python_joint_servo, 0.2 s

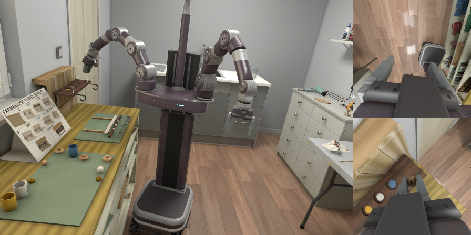R joints 111 35 19 67 0 29 0, -161 -749 299, -18 -46 -87, -93 36 0, 24. L joints 39 13 26 103 0 38 -39, 336 414 254, 0 0 -100, 0 -100 0, 94. Torso joints 767. Base. Camera 1524 351 739, -91 -20 -37, -25 96 10
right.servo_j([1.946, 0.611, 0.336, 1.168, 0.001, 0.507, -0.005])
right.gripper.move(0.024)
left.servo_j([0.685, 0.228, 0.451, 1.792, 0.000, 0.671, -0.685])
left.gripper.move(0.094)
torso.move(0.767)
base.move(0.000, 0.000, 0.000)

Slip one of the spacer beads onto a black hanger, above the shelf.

right.servo_j([1.947, 0.617, 0.342, 1.167, -0.004, 0.490, -0.002])
right.gripper.move(0.000)
left.servo_j([0.685, 0.228, 0.451, 1.793, -0.001, 0.670, -0.684])
